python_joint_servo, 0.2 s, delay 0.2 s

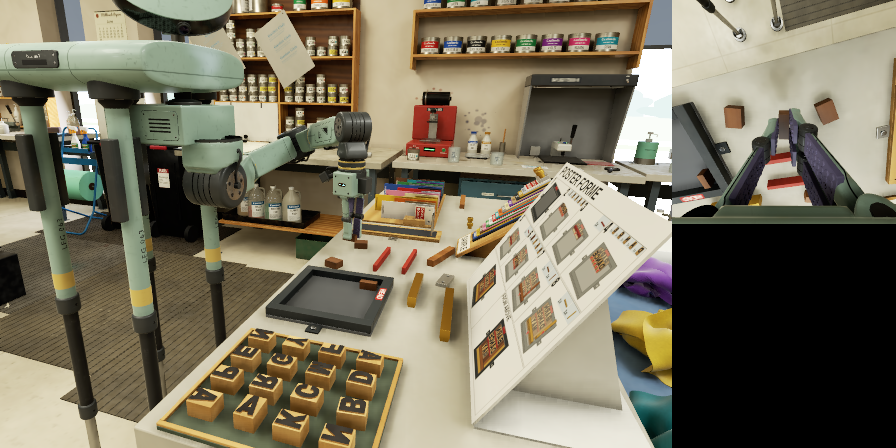R joints -87 98 68 135 69 100 143, 527 101 58, 0 0 -100, 24 97 0, 12. Torso joints 618. Base. Camera 787 -818 365, -29 91 -29, 95 31 2
arm.servo_j([-1.517, 1.703, 1.194, 2.348, 1.211, 1.739, 2.501])
arm.gripper.move(0.012)
torso.move(0.618)
base.move(0.000, 0.000, 0.000)

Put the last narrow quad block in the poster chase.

arm.servo_j([-1.235, 1.832, 1.227, 2.289, 1.149, 1.650, 2.195])
arm.gripper.move(0.008)
